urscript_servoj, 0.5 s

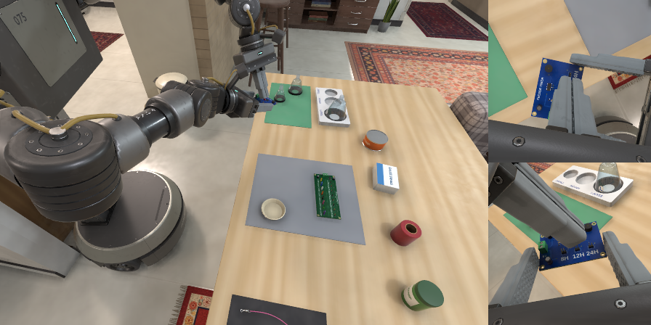R joints 86 34 -100 105 -14 -30 98, 665 -52 143, 69 58 -42, 64 -77 0, 69. L joints 111 -3 -119 65 -45 21 120, 676 -50 166, 28 -33 -90, -76 -65 0, 0. Torso joints 638. Camera 608 -630 536, 2 65 -76, 100 -2 1
servoj([1.5025, 0.5939, -1.7497, 1.8251, -0.2467, -0.5197, 1.7055]) # right
rq_move(95) # right
servoj([1.9345, -0.0498, -2.0796, 1.1309, -0.7859, 0.3684, 2.0913]) # left
rq_move(255) # left
set_torso([0.638])

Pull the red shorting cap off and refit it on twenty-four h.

rq_move(117) # right
servoj([1.9211, -0.0838, -2.0902, 1.0665, -0.7858, 0.3952, 2.0758]) # left
rq_move(254) # left
